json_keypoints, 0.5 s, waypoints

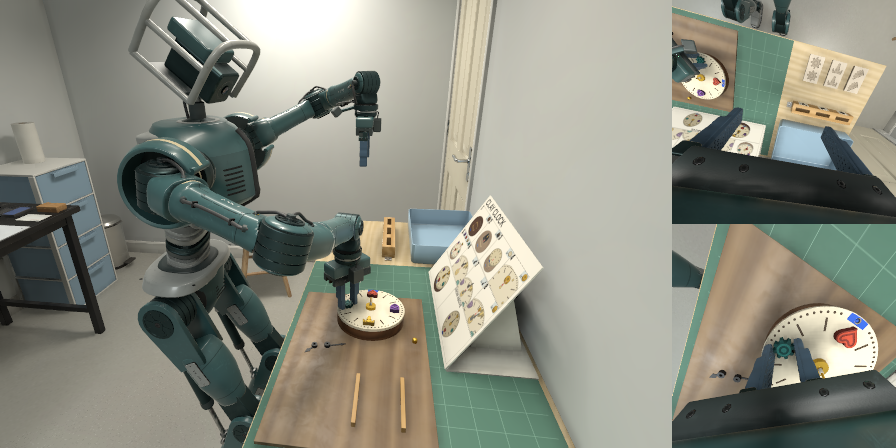R 402 -80 857, 0 0 -100, 73 68 0, 28. L 419 225 1158, 0 0 -100, 0 100 0, 110. Base. Camera 490 -903 1420, -13 91 -39, 99 14 -1
{"right": {"points": [401.5, -80.7, 977.4, 384.4, -96.7, 857.3, 419.6, -64.0, 857.5]}, "left": {"points": [419.9, 225.8, 1278.1, 419.3, 290.3, 1157.8, 419.4, 160.3, 1158.4]}, "base": [0.0, 0.0, 0.000]}

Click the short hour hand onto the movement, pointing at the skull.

{"right": {"points": [400.6, -81.2, 987.3, 377.4, -101.7, 867.2, 424.7, -60.0, 867.5]}, "left": {"points": [420.2, 225.8, 1278.3, 419.5, 290.3, 1158.0, 419.6, 160.3, 1158.5]}, "base": [-0.1, -0.1, 0.000]}
